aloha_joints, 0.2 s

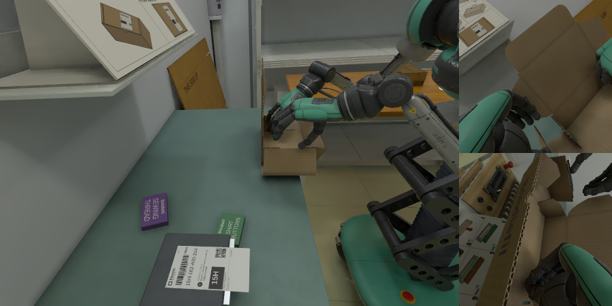R joints 28 25 -29 118 24 -69 -38, 538 -89 821, 54 -23 -81, 40 92 1, 0, tips 10 39 123, 22 51 126, 4 51 125, -12 51 120, -28 49 109. L joints 21 27 -12 131 26 -70 11, 523 130 912, 38 -16 -91, -85 34 -41, 43, tips 15 -18 125, 21 -76 126, 4 -76 126, -13 -76 122, -27 -78 110. Torso joints 194. Base. Camera 604 647 1201, 11 -84 -54, -99 -9 -7
[0.371, 0.467, -0.210, 2.285, 0.462, -1.219, 0.185, 0.45, 0.015, -0.018, 0.125, 0.021, -0.076, 0.126, 0.004, -0.076, 0.126, -0.013, -0.076, 0.122, -0.027, -0.078, 0.110, 0.483, 0.434, -0.498, 2.061, 0.423, -1.201, -0.671, 0.00, 0.010, 0.039, 0.123, 0.022, 0.051, 0.126, 0.004, 0.051, 0.125, -0.012, 0.051, 0.120, -0.028, 0.049, 0.109, 0.194, 0.000, 0.000, 0.000]

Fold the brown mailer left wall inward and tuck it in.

[0.359, 0.512, -0.130, 2.335, 0.548, -1.263, 0.177, 0.45, 0.016, -0.018, 0.125, 0.021, -0.075, 0.126, 0.005, -0.076, 0.126, -0.013, -0.076, 0.122, -0.027, -0.078, 0.110, 0.477, 0.433, -0.506, 2.028, 0.432, -1.189, -0.680, 0.00, 0.021, 0.074, 0.105, 0.019, 0.031, 0.115, 0.005, 0.041, 0.120, -0.012, 0.050, 0.119, -0.027, 0.048, 0.109, 0.193, 0.000, 0.000, 0.000]
